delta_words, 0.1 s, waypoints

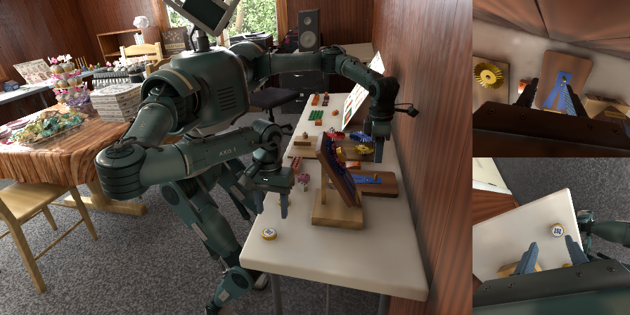R 29 469 605, 0 100 0, -90 0 44, 54. L 383 469 828, 0 100 0, -33 0 -94, 50. Base. Camera 560, -6 45 89, 99 13 0

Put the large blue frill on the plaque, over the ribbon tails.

R left 17 down 22 away 11 cw 1 L down 1 tipaway 0 B500500500
